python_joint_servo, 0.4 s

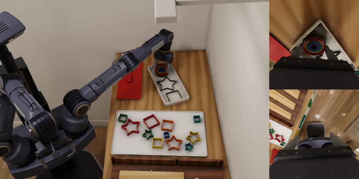R joints 92 -49 94 77 29 98 8, 376 7 311, 0 0 -100, 0 -100 0, 110. L joints 94 56 -33 21 36 100 11, -19 785 36, 10 -21 -97, 90 44 0, 76. Torso joints 503. Base. Camera 1091 2 1358, -60 31 -74, 53 84 -8
right.servo_j([1.610, -0.856, 1.647, 1.348, 0.510, 1.716, 0.138])
right.gripper.move(0.110)
left.servo_j([1.642, 0.980, -0.578, 0.368, 0.630, 1.737, 0.188])
left.gripper.move(0.076)
torso.move(0.503)
base.move(0.000, 0.000, 0.000)

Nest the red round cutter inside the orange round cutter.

right.servo_j([1.610, -0.857, 1.647, 1.347, 0.510, 1.716, 0.139])
left.servo_j([1.645, 0.996, -0.573, 0.361, 0.633, 1.731, 0.189])
left.gripper.move(0.071)
